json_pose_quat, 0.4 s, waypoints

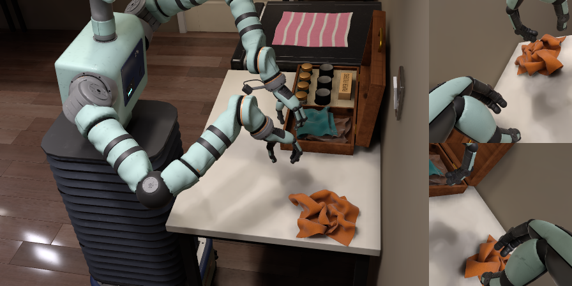R 566 -188 157, 0 1 -100, 98 21 0, 35, tips 12 16 104, 18 63 105, 3 63 105. L 566 -34 157, 0 1 -100, -91 42 0, 34, tips 13 -16 104, 18 -63 105, 3 -63 105. Base. Camera 704 -1255 1087, -23 75 -62, 97 21 -10
{"right": {"position": [0.566, -0.188, 0.157], "rotation": [0.002, -0.630, -0.777, -0.003], "gripper": 0.035, "thumb": [0.012, 0.016, 0.104], "index": [0.018, 0.063, 0.105], "middle": [0.003, 0.063, 0.105]}, "left": {"position": [0.566, -0.034, 0.157], "rotation": [0.001, -0.538, 0.843, 0.003], "gripper": 0.034, "thumb": [0.013, -0.016, 0.104], "index": [0.018, -0.063, 0.105], "middle": [0.003, -0.063, 0.105]}, "base": [0.000, 0.000, 0.000]}

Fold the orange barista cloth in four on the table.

{"right": {"index": [0.018, 0.062, 0.105]}, "left": {"position": [0.567, -0.034, 0.157]}, "base": [-0.004, -0.094, 0.005]}
